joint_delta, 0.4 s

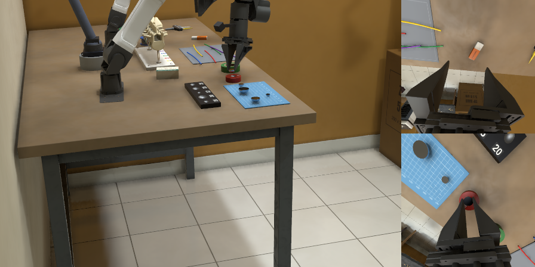R joints 13 38 75 77 102 -47, 427 -282 49, -12 -24 -96, -88 47 -1, 19. L joints 1 23 77 78 91 2, 396 295 117, 2 1 -100, -3 100 1, 75. Camera 125 -2072 548, 10 92 -37, 99 -12 -3

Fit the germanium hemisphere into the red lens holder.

R502504500494500499498
